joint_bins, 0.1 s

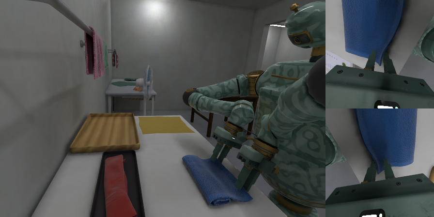R joints 80 28 -98 142 91 -127 67, 329 -90 26, 37 0 -93, 93 1 37, 22. L joints 113 10 -124 139 83 -87 72, 328 66 26, 36 0 -93, -93 -1 -36, 22. Torso joints 297. Base. Camera 694 453 386, -23 -94 -26, -97 22 6

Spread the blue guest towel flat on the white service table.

128 128 131 126 135 133 123 51 127 132 130 126 134 135 117 51 128 128 128 128
